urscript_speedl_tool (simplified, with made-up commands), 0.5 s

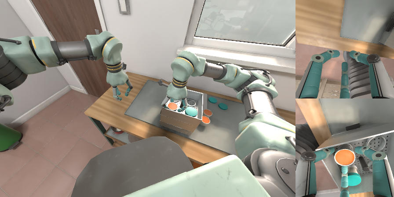R 132 412 332, 0 100 0, 92 0 39, 61, tips 0 -38 146, 33 19 146, -34 19 146. L -137 366 371, 0 100 -1, 95 0 31, 31, tips 0 23 146, 21 -12 147, -20 -12 146. Base. Camera 1299, 0 73 69, 100 0 0

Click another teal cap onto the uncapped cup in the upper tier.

right: speedl(in_tool([-0.007, 0.066, -0.130, 0.00, 0.00, 0.00]), a=5)
right: rq_move(136)
right: set_thumb([0.000, -0.006, 0.000])
right: set_index([0.007, 0.002, 0.000])
right: set_middle([-0.003, 0.003, 0.000])
left: speedl(in_tool([0.000, -0.001, 0.000, 0.00, 0.00, 0.00]), a=5)
left: rq_move(200)
left: set_thumb([0.000, 0.000, 0.000])
left: set_index([0.000, 0.000, 0.000])
left: set_middle([0.000, 0.000, 0.000])
set_base([0.000, 0.000, 0.000])
